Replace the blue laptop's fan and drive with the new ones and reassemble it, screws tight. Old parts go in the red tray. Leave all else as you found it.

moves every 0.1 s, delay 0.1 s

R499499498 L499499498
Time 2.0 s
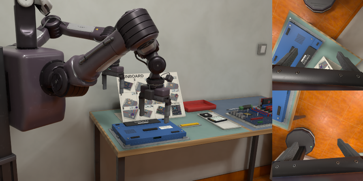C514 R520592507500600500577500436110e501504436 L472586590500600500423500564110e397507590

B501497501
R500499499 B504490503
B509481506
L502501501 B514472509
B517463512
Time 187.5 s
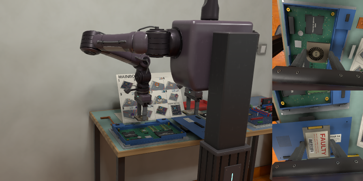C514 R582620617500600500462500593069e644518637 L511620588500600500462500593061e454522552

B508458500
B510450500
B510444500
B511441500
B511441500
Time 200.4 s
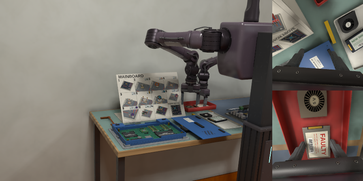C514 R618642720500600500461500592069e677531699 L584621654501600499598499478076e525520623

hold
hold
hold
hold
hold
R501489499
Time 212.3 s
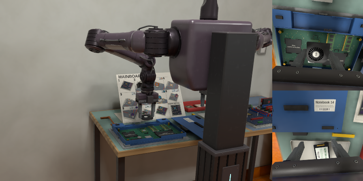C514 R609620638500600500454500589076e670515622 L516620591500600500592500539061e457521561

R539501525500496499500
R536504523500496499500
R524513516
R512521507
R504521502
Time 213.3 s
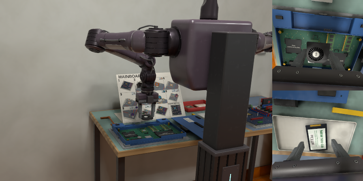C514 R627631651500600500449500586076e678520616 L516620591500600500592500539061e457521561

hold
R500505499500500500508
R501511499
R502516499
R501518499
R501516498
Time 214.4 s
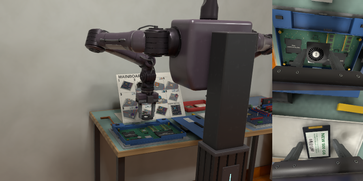C514 R628642651500600500449500586084e674524618 L516620591500600500592500539061e457521561

R499499499500500500460
R499499498500500500460
R499498499500500500460
R500499499
R500499499500500500460
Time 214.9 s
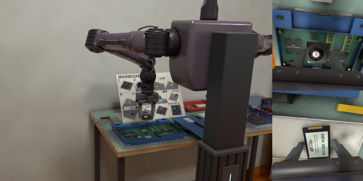C514 R628642651500600500449500586076e675524618 L516620591500600500592500539061e457521561

R500499498500500500490
R500499498500500500490
R500499499500500500490
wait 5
R499490498 L497499497500494500500
R498479498 L493499495500486500500
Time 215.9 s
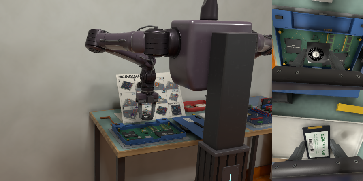C514 R628642651500600500449500586069e675524618 L516620591500600500592500539061e457521561

R493468494 L488500491500478500500
R485463487 L484500489501470500500
R472473479501502500500 L482500488501466500500
R462487472 L482500487500464500500e488500478
R458496468499502499500 L481500488500463500500e489499477
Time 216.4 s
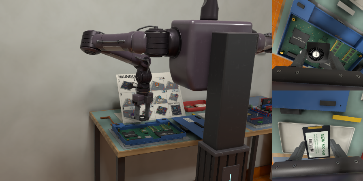C514 R621627646500600501450499587069e678521615 L510620586500600500565500576061e452523551

R457499469499502500500 L482500488500463500500e492500478
R458500468500502500500 L482500488500464500500
R458499467500502500500 L482499488500464500500
R458499467500502501500e462505523 L484500488500464500500
R458499468500502500500 L486503489500466500500
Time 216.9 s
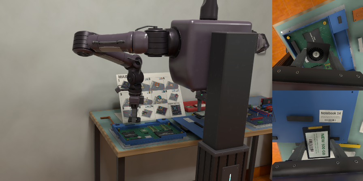C514 R598626628500600500453500588069e664523626 L500621580500600500499500600061e447523537

R458499468500502500500 L489511492500477500500
R458500468500502501500 L493518495500488500500
R459499469500502501500 L497519498500495500500
R459499469500503500500e444510509 L500515499
R459499468e439502506 L501508499
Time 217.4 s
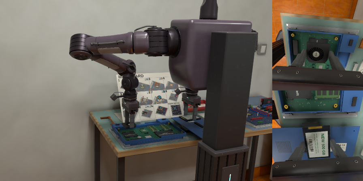C514 R575626610500600500457500590069e638529636 L494628576500600500462500593061e446525531

R459499468500502500500e439499501
R459499468500502501500e442500495
R459499468500502501500e443496491
R461499470500502500500e447498487
R466500473499502500500e457502485
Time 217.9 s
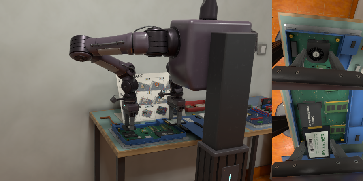C514 R552626591500600500461500592069e604529634 L494630576500600500462500593061e446527531

R479505482e475506489
R492509493500500501500
R500506499
R501501500
hold
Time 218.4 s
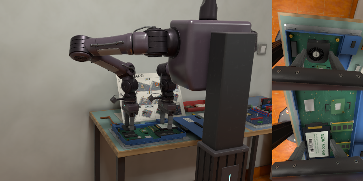C514 R542629583500600500462500593069e591531629 L494630576500600500462500593061e446527532

hold
hold
hold
R503499499 L502499500
L503499500
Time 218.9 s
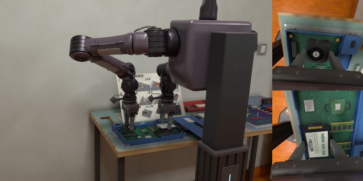C514 R541629583500600500462500593069e591531628 L494630576500600500462500593061e446527531

R503499500
hold
hold
hold
R501506499 L501506500
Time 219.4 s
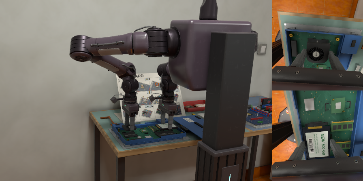C514 R542629583500600500462500593069e592531629 L495630576500600500462500593061e446527532

R501513500 L501512500
R501515500 L501514500
R502513500 L502513500
R501509499 L502509500e501501506
R501506500 L501505499
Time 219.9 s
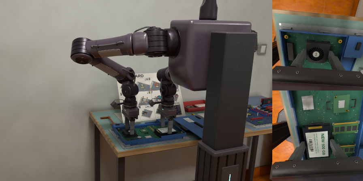C514 R542636583500600500462500593069e592535628 L495636577500600500462500593061e447529534

R501503500 L501504499
R501502499 L501504499
R501502499 L501503499
R500503499 L501502499
R500504499
